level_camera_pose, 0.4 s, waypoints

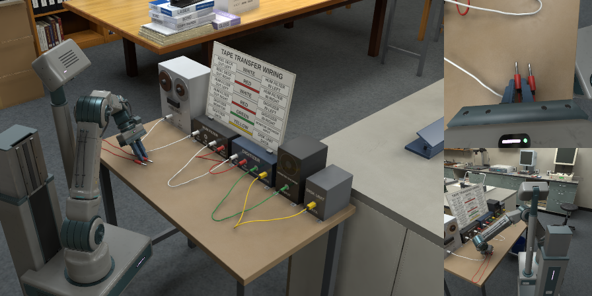R -323 1070 1669, 42 86 -29, -57 0 -82, 13. Base. Camera 1086, 0 53 85, 100 1 0
R419768667542586471443500418013 B500500500

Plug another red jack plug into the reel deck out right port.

R420758668542586472445499416000
